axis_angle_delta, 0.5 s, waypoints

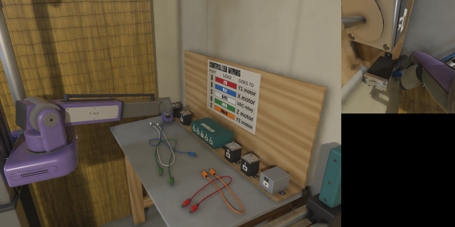R 734 519 49, 34 94 -5, -5 -4 -100, 0, tips 12 43 120, 15 65 123, 7 33 70, -8 29 64, -17 31 56. Base. Camera 251 -999 716, 28 88 -39, 95 -32 -4

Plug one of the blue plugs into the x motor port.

position: -0.4 -1.1 -0.2; rotation: 0.24 -0.95 -0.19 0.1; gripper: 0.0; thumb: 0.1 -0.2 0.0; index: 0.0 0.4 0.0; middle: 0.0 0.0 0.0; ring: 0.0 0.1 0.0; little: 0.0 0.0 0.0
base: 0.0 0.0 0.0
